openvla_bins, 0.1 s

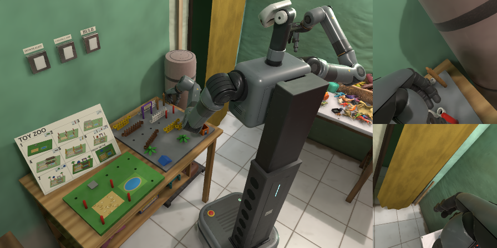R 598 -447 1545, -2 77 64, -9 -64 77, 96, tips 17 -13 122, 29 106 123, 6 107 125, -18 107 121. L -82 -140 1744, -4 77 64, 78 42 -46, 26, tips 17 -26 124, 25 -68 124, 6 -68 125, -13 -40 66. Base. Camera 1107, 3 -77 -64

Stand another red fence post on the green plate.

128 128 128 128 128 128 255 128 128 128 128 128 128 128 128 128 128 128 128 128 133 133 128 128 128 49 128 125 128 128 131 128 128 130 128 128 128 128 128 128 128
